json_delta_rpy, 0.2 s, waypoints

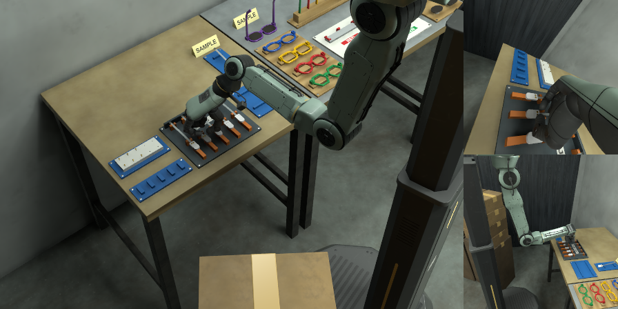R 569 56 26, 0 0 -100, 70 72 0, 3, tips 22 40 129, 24 72 131, 8 52 89, -13 49 79. Base. Camera -288 944 1324, 43 -50 -75, -80 -60 -5

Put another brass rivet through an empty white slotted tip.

{"arm": {"position": {"x": 9.5, "y": 15.0, "z": 6.0}, "rotation": {"roll": 0.0, "pitch": 0.0, "yaw": 0.1}, "thumb": {"thumb_x": 0.1, "thumb_y": -0.7, "thumb_z": 0.0}, "index": {"index_x": 0.0, "index_y": 0.0, "index_z": -0.1}, "middle": {"middle_x": 0.0, "middle_y": 0.1, "middle_z": 0.3}, "ring": {"ring_x": 0.0, "ring_y": 0.0, "ring_z": -0.1}}}
